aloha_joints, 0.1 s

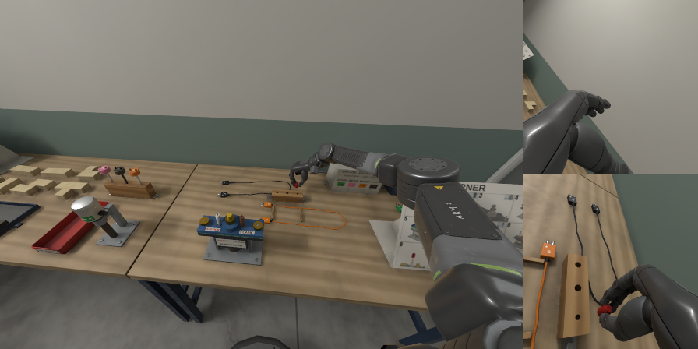R joints 86 44 -108 53 128 -42 -48, 623 -338 890, 0 0 -100, 77 63 0, 6, tips 15 34 124, 24 55 126, 6 54 125, -10 43 56, -22 42 51. L joints 25 120 34 141 -114 50 -20, 334 183 1447, 70 -70 -8, -70 -68 -19, 96, tips 15 12 123, 21 -106 124, 4 -106 125, -13 -107 122, -28 -104 102. Torso joints 326. Base. Head -15 38. Camera 84 -23 1429, 75 -20 -63, -26 -97 0
[0.432, 2.087, 0.588, 2.462, -1.984, 0.875, -0.341, 1.00, 0.015, 0.012, 0.123, 0.021, -0.106, 0.124, 0.004, -0.106, 0.125, -0.013, -0.107, 0.122, -0.028, -0.104, 0.102, 1.508, 0.767, -1.884, 0.929, 2.242, -0.726, -0.830, 0.06, 0.015, 0.034, 0.124, 0.024, 0.055, 0.126, 0.006, 0.054, 0.125, -0.010, 0.043, 0.056, -0.022, 0.042, 0.051, 0.326, 0.000, 0.000, 0.000, -0.262, 0.662]

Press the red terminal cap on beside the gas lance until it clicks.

[0.432, 2.087, 0.587, 2.463, -1.984, 0.876, -0.341, 1.00, 0.015, 0.012, 0.123, 0.021, -0.106, 0.124, 0.004, -0.106, 0.125, -0.013, -0.107, 0.122, -0.028, -0.104, 0.102, 1.655, 0.820, -1.988, 1.172, 2.130, -0.670, -0.596, 0.00, 0.019, 0.053, 0.117, 0.021, 0.042, 0.121, 0.006, 0.047, 0.121, -0.010, 0.043, 0.056, -0.021, 0.041, 0.051, 0.327, 0.000, 0.000, 0.000, -0.262, 0.662]
